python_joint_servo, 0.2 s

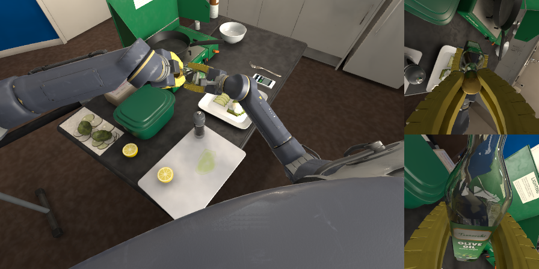R joints 14 25 -8 102 -134 46 -90, 691 -237 196, 82 52 -23, 49 -45 74, 59. L joints 77 12 -85 108 -164 80 147, 600 -164 302, 54 -50 -67, 70 -16 69, 18. Camera 85 -28 732, 50 -22 -84, -40 -92 0
right.servo_j([0.252, 0.437, -0.144, 1.784, -2.339, 0.803, -1.568])
right.gripper.move(0.059)
left.servo_j([1.339, 0.211, -1.492, 1.886, -2.859, 1.390, 2.562])
left.gripper.move(0.018)

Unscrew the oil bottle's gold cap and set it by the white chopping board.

right.servo_j([0.252, 0.439, -0.144, 1.787, -2.336, 0.800, -1.573])
right.gripper.move(0.049)
left.servo_j([1.346, 0.217, -1.493, 1.904, -2.863, 1.402, 2.666])
left.gripper.move(0.003)
